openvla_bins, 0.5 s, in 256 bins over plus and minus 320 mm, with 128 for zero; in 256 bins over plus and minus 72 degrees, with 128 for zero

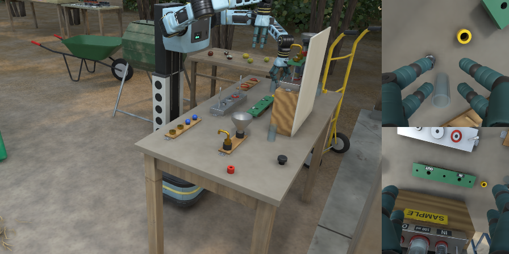R 335 -407 1480, -3 89 46, 34 -42 84, 112, tips 19 -66 131, 19 66 131, -19 66 131, -19 -66 131. L 508 -273 1755, -3 89 46, -97 8 -22, 33, tips 19 24 131, 19 -25 131, -19 -24 131, -19 25 131. Base. Camera 1481, 3 -89 -46

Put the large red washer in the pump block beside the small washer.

126 128 127 128 128 128 255 128 128 128 128 128 128 128 128 128 128 128 128 127 128 127 128 128 128 75 128 128 128 128 128 128 128 128 128 128 128 128 134 136 128
